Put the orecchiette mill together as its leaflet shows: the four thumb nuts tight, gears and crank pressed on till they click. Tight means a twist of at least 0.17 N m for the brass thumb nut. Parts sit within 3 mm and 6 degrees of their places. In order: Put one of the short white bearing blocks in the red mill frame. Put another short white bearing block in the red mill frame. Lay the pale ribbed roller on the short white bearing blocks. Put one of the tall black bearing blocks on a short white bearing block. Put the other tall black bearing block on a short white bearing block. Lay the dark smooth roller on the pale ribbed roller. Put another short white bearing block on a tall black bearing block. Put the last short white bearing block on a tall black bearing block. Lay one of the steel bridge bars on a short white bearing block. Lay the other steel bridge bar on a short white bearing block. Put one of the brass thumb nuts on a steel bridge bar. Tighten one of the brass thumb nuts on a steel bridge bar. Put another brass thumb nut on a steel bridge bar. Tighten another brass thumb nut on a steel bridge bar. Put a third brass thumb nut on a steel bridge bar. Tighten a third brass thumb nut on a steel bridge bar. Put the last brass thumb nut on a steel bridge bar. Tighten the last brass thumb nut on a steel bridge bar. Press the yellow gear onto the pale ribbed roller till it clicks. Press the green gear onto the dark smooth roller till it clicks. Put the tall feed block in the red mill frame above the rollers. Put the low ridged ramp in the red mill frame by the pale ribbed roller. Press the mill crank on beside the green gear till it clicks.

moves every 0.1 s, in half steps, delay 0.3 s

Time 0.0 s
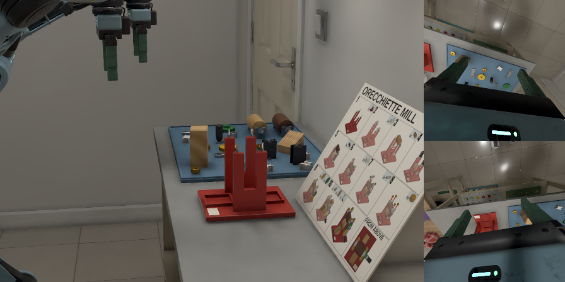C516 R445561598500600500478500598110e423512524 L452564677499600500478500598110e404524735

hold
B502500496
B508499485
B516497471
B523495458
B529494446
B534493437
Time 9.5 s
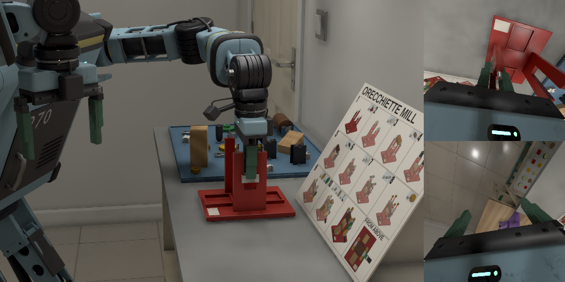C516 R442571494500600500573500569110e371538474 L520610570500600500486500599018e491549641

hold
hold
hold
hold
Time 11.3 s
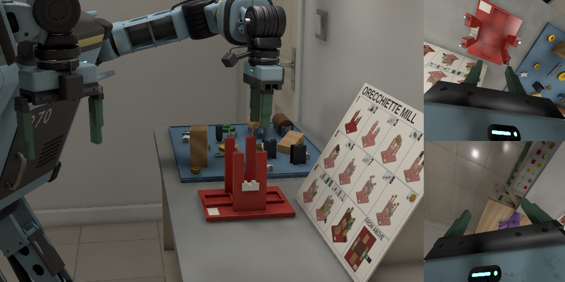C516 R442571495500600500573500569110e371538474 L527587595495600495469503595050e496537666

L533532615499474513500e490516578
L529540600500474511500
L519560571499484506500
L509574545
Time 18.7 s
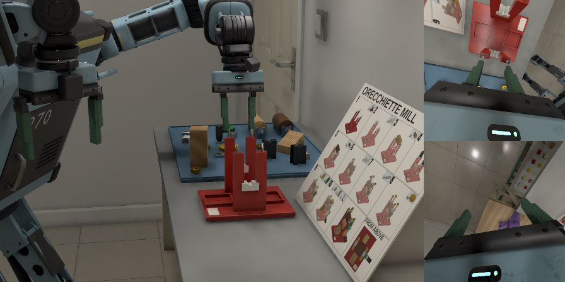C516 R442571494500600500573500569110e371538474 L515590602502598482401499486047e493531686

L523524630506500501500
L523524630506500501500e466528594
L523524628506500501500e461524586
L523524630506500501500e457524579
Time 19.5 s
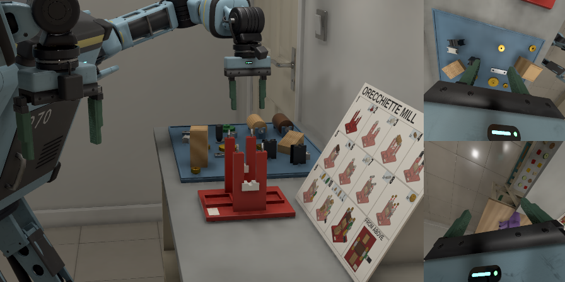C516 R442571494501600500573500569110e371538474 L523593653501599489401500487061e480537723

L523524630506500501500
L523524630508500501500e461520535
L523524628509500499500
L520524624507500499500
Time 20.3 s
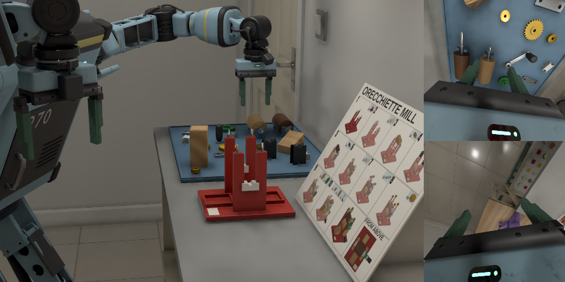C516 R442571494500600500573500569110e371538474 L531604709500600497401500487061e461550743

L500518500
hold
hold
hold
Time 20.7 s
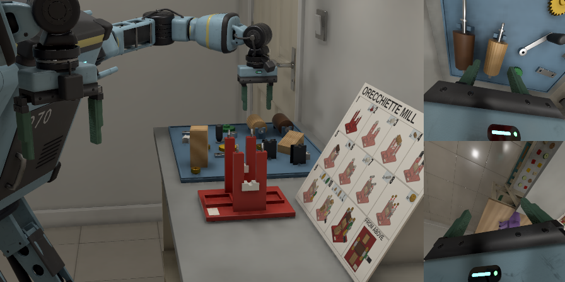C516 R442571494500600500573500569110e371538474 L533611721500600500401500487061e460553745

hold
L501522498497500501500
L500544496
L499554497
L501550498
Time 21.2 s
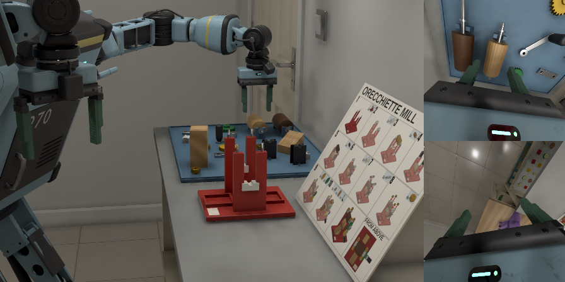C516 R442571494500600500573500569110e371538474 L533612721500600500401500487061e460553745

L501536498
L500520500
L500508500
hold
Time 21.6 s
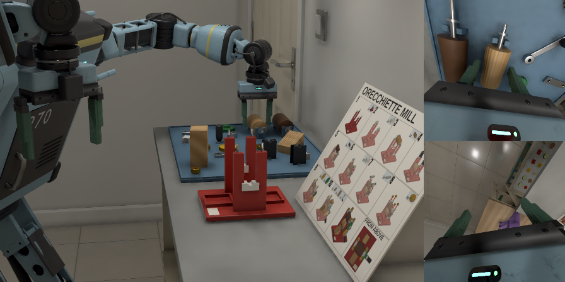C516 R442571494500600500573500569110e371538474 L533623720500600499401499487061e461555744

L500500500
L500500500500500500460
L500500500500500500460
L500500500500500500460
L500500500500500500490
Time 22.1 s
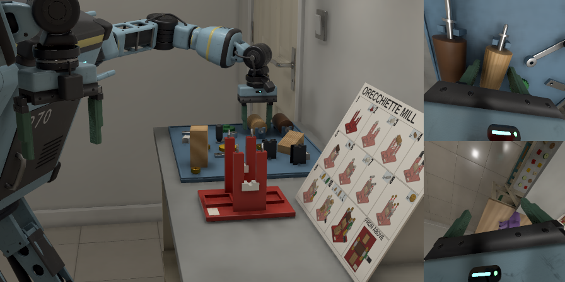C516 R442571494500600500573500569110e371538474 L533625720500600499401500487061e461555744

L500500500500500500490
L500500500500500500490
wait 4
L500480500e498490504
L500454500e495486502
L501418494e494484504
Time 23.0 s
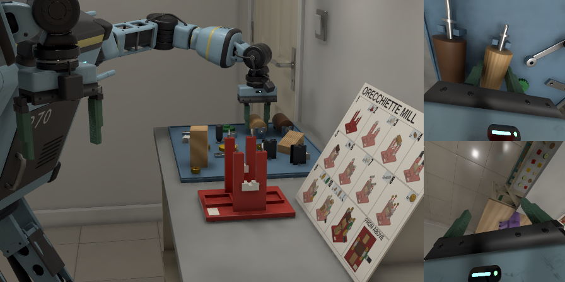C516 R442571494500600500573500569110e371538474 L533625720500600499401500487046e461555744

L498398484e498482499
L494406447e506476492
L489426410e521470481
L487450388500500500500
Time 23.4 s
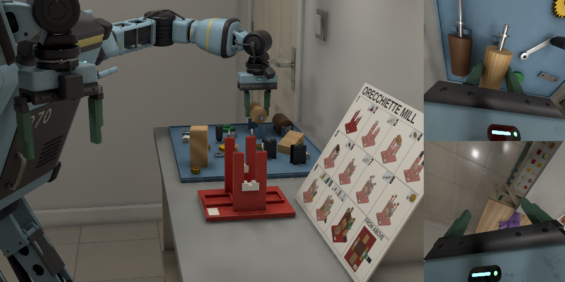C516 R442571495500600500573500569110e371538474 L533612720500600499401500487046e460553744

L486468376
L483476373
L482478375e545468452
L484480375e546464444
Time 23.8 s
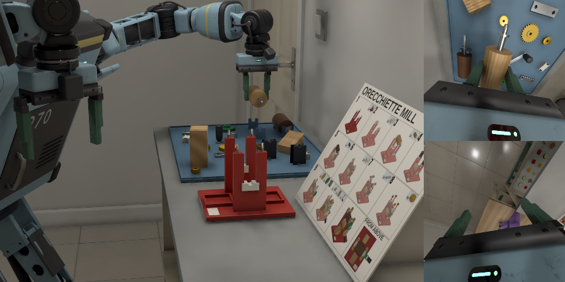C516 R442571494500600500573500569110e371538474 L531598700500600500401500487046e464547741

L484478375e547464436
L482478375e545466430
L483478373e546466419
L484480375e541468415
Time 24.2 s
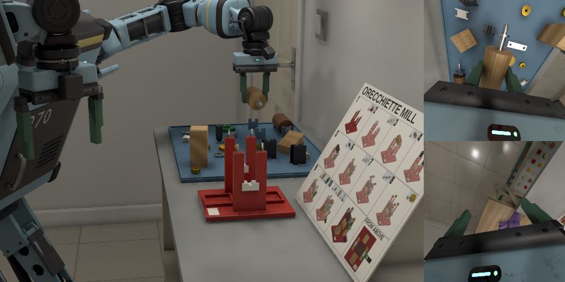C516 R442571494500600500573500569110e371538474 L528593672500600500401500487046e474540731

L484478375e538470407
L484478375e532474405
L484478375e528480401
L483480377e521482396
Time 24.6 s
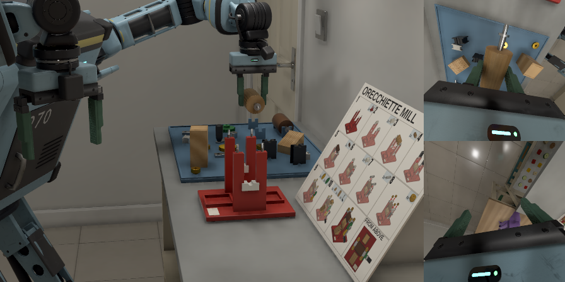C516 R442571494500600500573500569110e371538474 L525589645499600500401499487046e485533713

L482480375e512480392
L482478375
L483478377
L483484382500498500500
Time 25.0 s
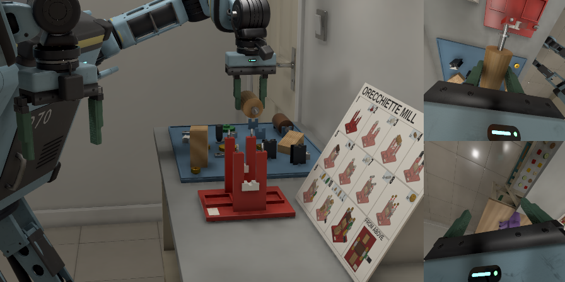C516 R442571494500600500573500569110e371538474 L522584617499600500401499487046e491528691

L486492392
L489520425
L494546463
L500546489
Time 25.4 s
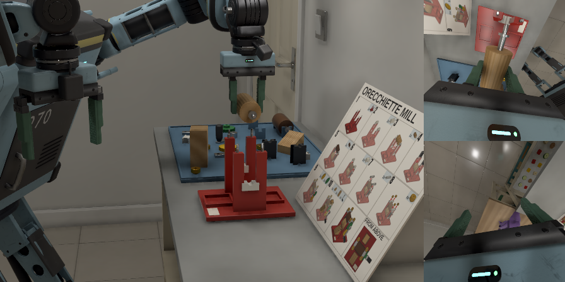C516 R442571494500600500573500569110e371538474 L518580591499600501401499486046e492526665

L503532499
L501514503
L499504502
hold
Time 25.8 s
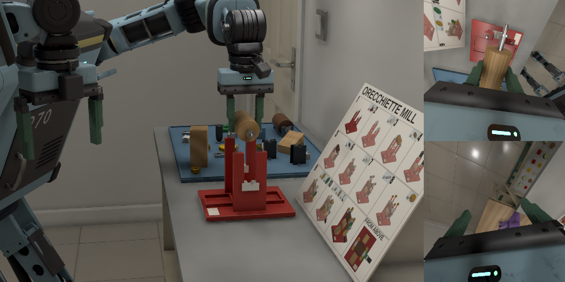C516 R442571495500600500573500569110e371538474 L517588583499600500401500486046e492531655

hold
hold
L500514500
L501530498e501506498
L501534498
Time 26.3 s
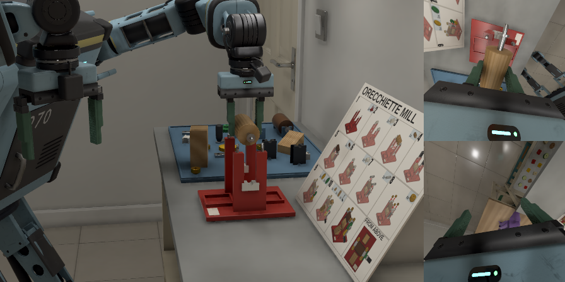C516 R442571494500600500573500569110e371538474 L517590583500600500401500486046e492532655

L501526498
L500524500
L499524502
L499538502
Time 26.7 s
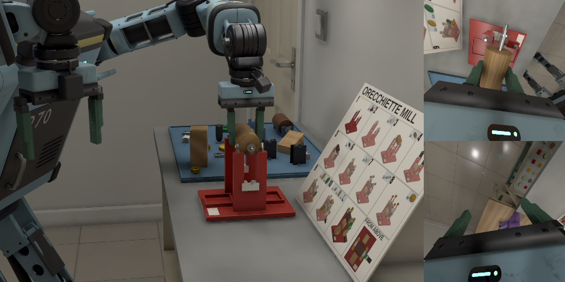C516 R442571494500600500573500569110e371538474 L518596583499600501401500486046e492533654

L498554499
L498562499
L498558499
L498540499
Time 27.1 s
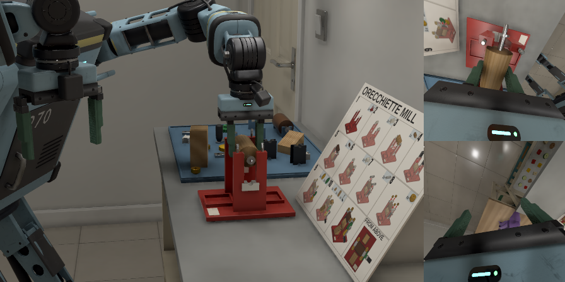C516 R442571494500600500573500569110e371538474 L518603583500600500401500486046e494537655

L500522500499500502512
hold
L499502502500500500500
hold
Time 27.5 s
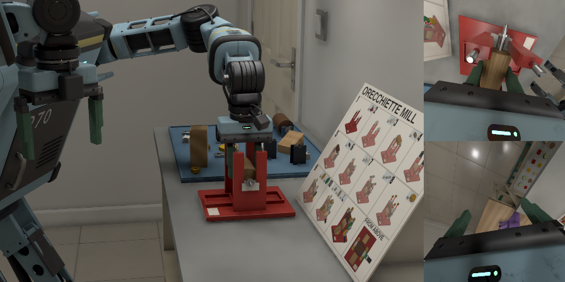C516 R442571494500600500573500569110e371538474 L518614582499600500401500486046e495543654

L500500500
hold
hold
L500478500
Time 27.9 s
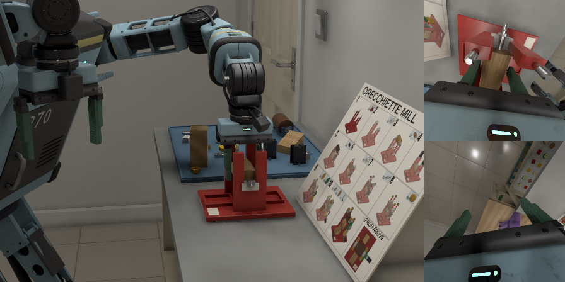C516 R442571494500600500573500569110e371538474 L518615583499600500401499486058e495544654

L500454500
L502430501
L502418501
L503412499
L502412501500500500476e484452502
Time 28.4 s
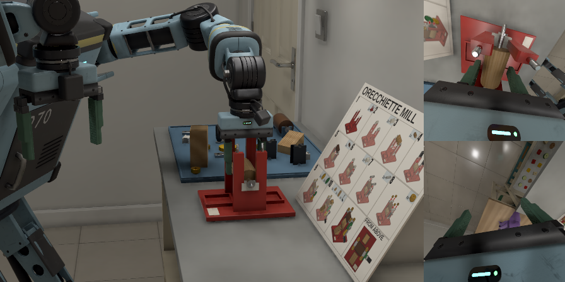C516 R442571494500600500573500569110e371538474 L518610583499600500401499486058e495541654

L508412512500496500500e486454507
L519420528500488500500
L535464556500458500500
L548510582500430500500
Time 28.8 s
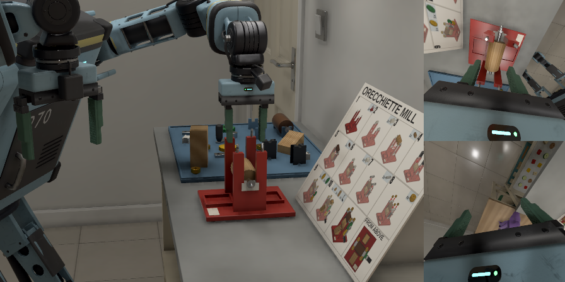C516 R442571494500600500573500569110e371538474 L518591583499600500401499486057e492532655

L557536596500420500500
L560544602500420500500
L561546605502418501500e505508570
L561546607503418499500
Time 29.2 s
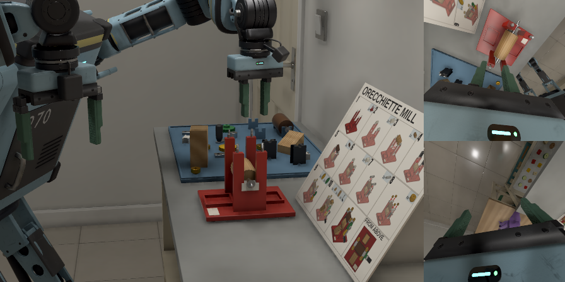C516 R442571494500600500573500569110e371538474 L524582594499600500410499457034e492527664

L560544604501420498500
L561548605500420500500
L561544605501420498500
L560546604501422498500
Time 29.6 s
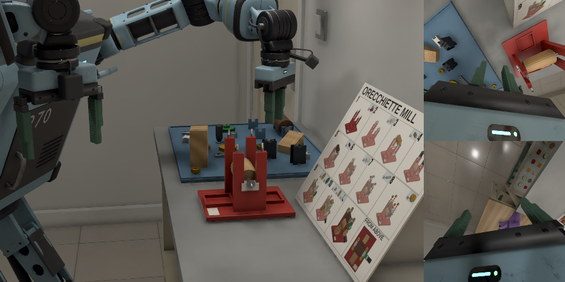C516 R442571494501600500573500569110e371538474 L538592617500600500452500412034e494530680

L550548587500432500500
L539546567500448500500
L521542537501472498500
L507532509501492498500e505524504
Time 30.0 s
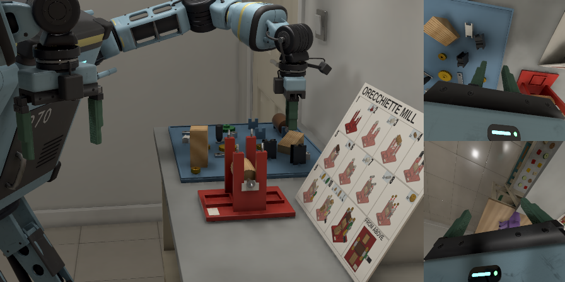C516 R442571494500600500573500569110e371538474 L550602641500600500511500401034e494536691

L500518500
hold
hold
hold
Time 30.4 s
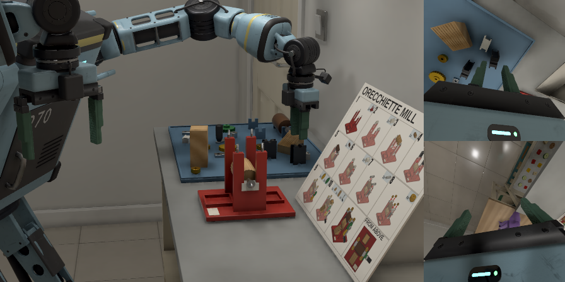C516 R442571494500600500573500569110e371538474 L556612650500600500535500406034e495542694

hold
L498514499
L498528499498500499500
L499536502
L499532502
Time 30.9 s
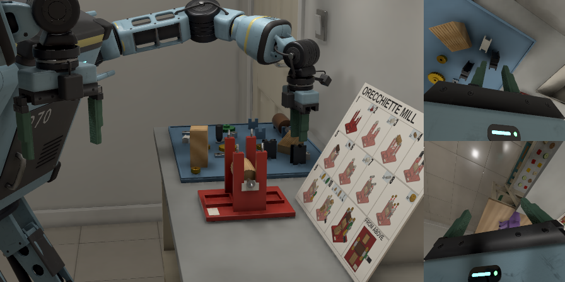C516 R442571494500600500573500569110e371538474 L556612650500600500535500406034e495542694

L500522500
L501510498
L500504500
L500502500
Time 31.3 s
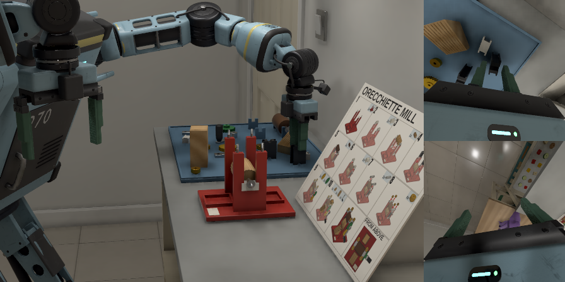C516 R442571494500600500573500569110e371538474 L555619650500600499535499406034e495545695

L500500500500500500466
hold
L500500500
hold
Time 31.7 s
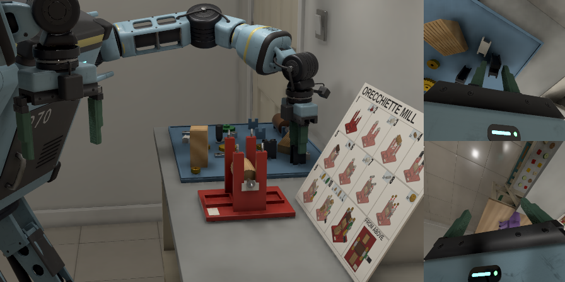C516 R442571494500600500573500569110e371538474 L555620650500600499535499406034e495546694

hold
hold
L500480500
L498454499
L497422492
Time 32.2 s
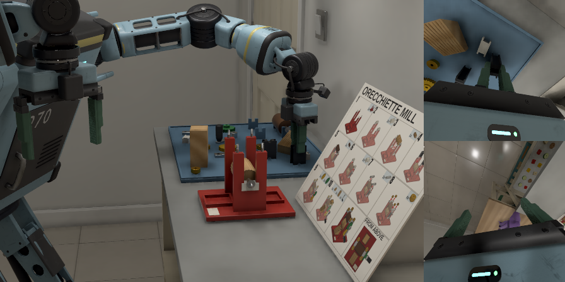C516 R442571494500600500573500569110e371538474 L555620650500600499535499406018e495546694

L490402478
L475406446500504500500
L462428416502508501500e496458459
L455448398502510501500e499462441
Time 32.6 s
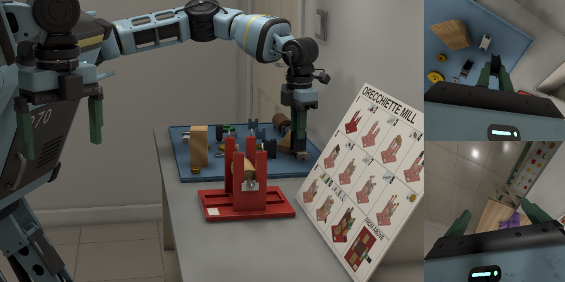C516 R442571495500600500573500569110e371538474 L555608649500600499535499406018e494542695

L450458389500510500500
L447464390499508502500
L448464388499508502500
L448466388500508500500
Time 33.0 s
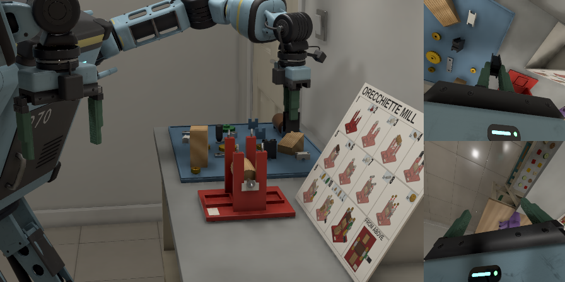C516 R442571494500600500573500569110e371538474 L546593630500600500529500404018e494532687

L448466388500508500500
L447466390499510502500
L449466391499510502500
L449468391500508500500e469490400
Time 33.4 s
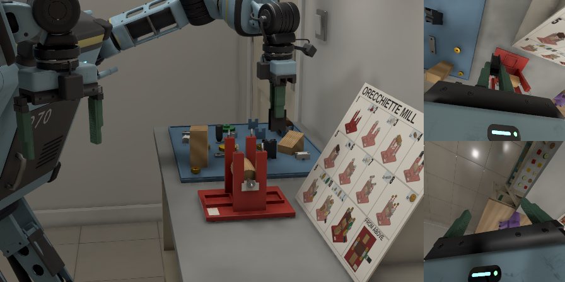C516 R442571494500600500573500569110e371538474 L535585605500600500523500403018e493528671

L450470394500508500500
L458486415498508499500
L472506440
L487518470500502500500
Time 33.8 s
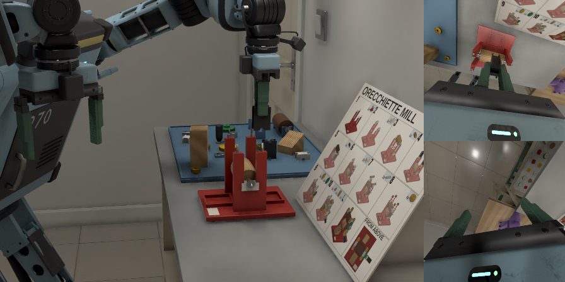C516 R442571494500600500573500569110e371538474 L524578581499600500517501401018e489526651

L497522492
L500516500
hold
hold
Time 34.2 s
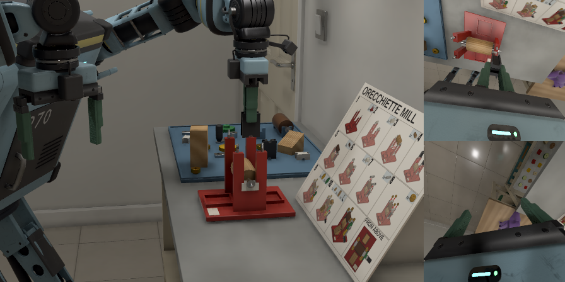C516 R442571494500600500573500569110e371538474 L519579570499600500513500401018e484528638

hold
L502500501
hold
hold
hold
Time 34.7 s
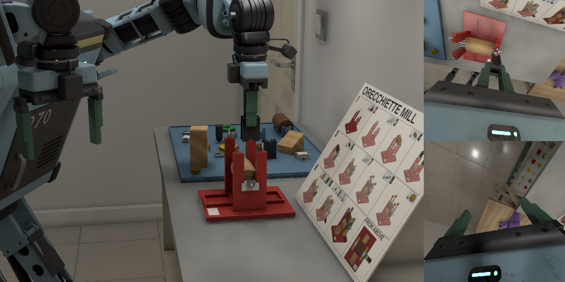C516 R442571494500600500573500569110e371538474 L519581570499600500513500401018e484529638

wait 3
L498514499
L499528497
L501532498498500499500
L498526499
L497522501
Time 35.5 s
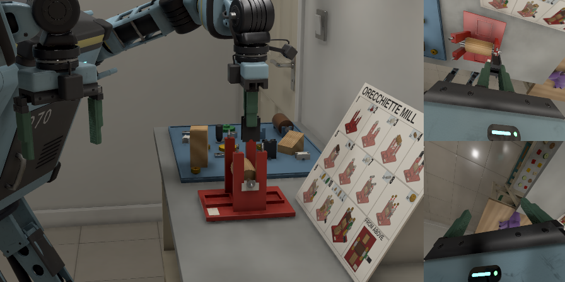C516 R442571494500600500573500569110e371538474 L519582570499600500513500401018e485529638

L498524499
L500538500
L500554500
L498558499
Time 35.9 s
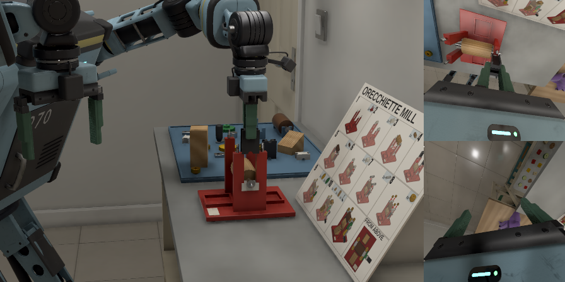C516 R442571494500600500573500569110e371538474 L519588570500600499513499401018e486531639

L498552499500500500500
L498536499
L498520499500500500512
hold
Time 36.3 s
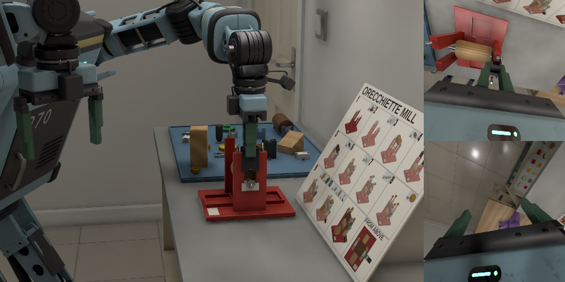C516 R442571494500600500573500569110e371538474 L519598569500600500514500401018e488536639

hold
hold
hold
hold
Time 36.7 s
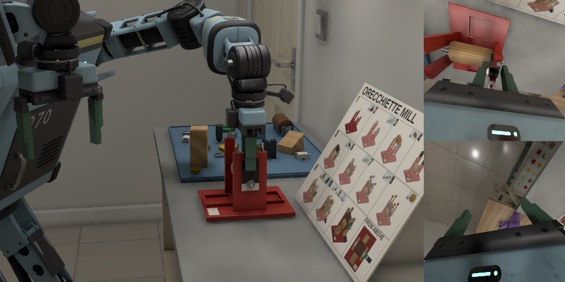C516 R442571494500600500573500569110e371538474 L519604569500600500514500401030e488538639

L502480501
L502456501
L500434500
L500420504500500500504
L506416522
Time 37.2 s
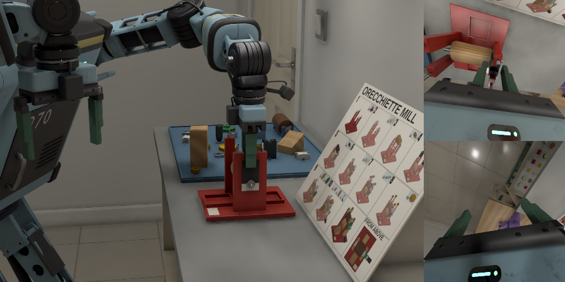C516 R442571494500600500573500569110e371538474 L519600569500600500514500401030e488538639

L513424547
L520466580e516462574
L526510607502502501500
L527534618
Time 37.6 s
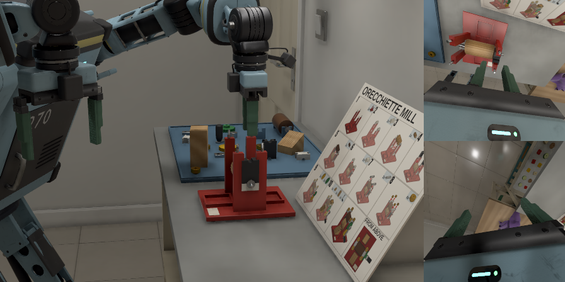C516 R442571494500600500573500569110e371538474 L520583573500600499513499401034e487530641

L527538620500502500500
L525536620500502500500
L525536620
L525536620502502501500
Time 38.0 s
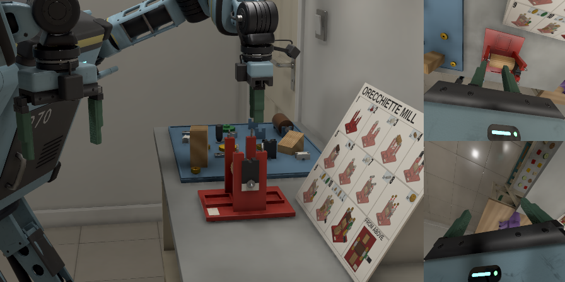C516 R442571494500600500573500569110e371538474 L525585596500600500513500401034e491525662

L525538618e492514595
L527536618500502500500e488514588
L525534618500502500500
L525536618502502501500
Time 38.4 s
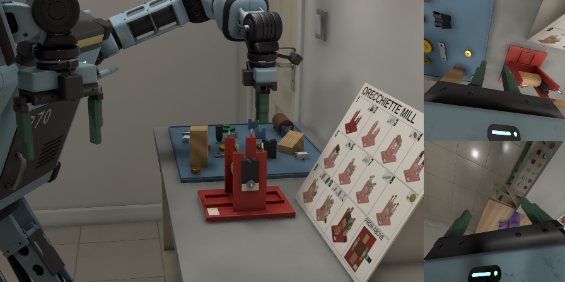C516 R442571494500600500573500569110e371538474 L530594622500600500511500401034e492528686

L524540615502502501500
L521538598
L516540574
L509538539
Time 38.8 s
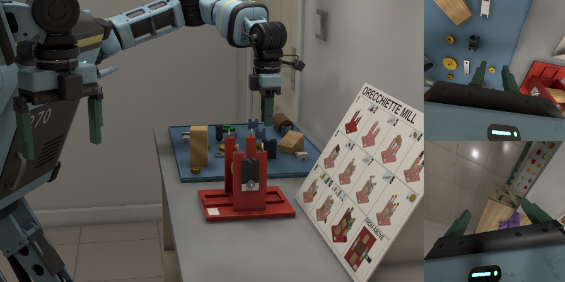C516 R442571494500600500573500569110e371538474 L535602648500600500510500400034e488533705

L503530512
L500516500
hold
hold
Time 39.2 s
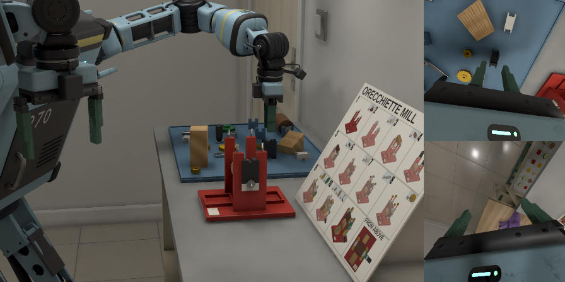C516 R442571495500600500573500569110e371538474 L538610662500600500509500400034e485539716

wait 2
L498516499
L498532499
L499540502e506526502
L499538502
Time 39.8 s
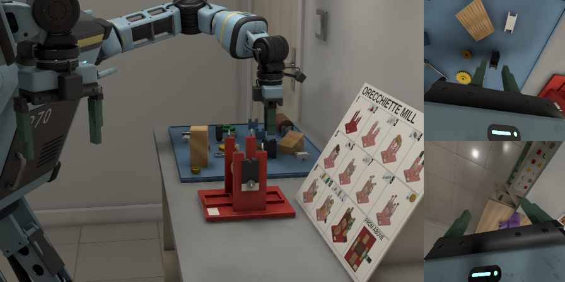C516 R442571494500600500573500569110e371538474 L538611662500600500509500400034e485539715

L500528500
L501512498
L498506499
hold
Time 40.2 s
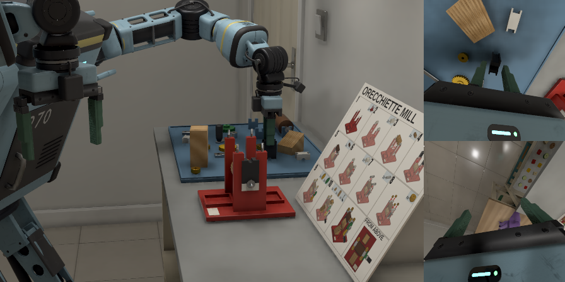C516 R442571494500600500573500569110e371538474 L537619662500600500510500400034e486544716

hold
L502498501498500499465
hold
L500500500
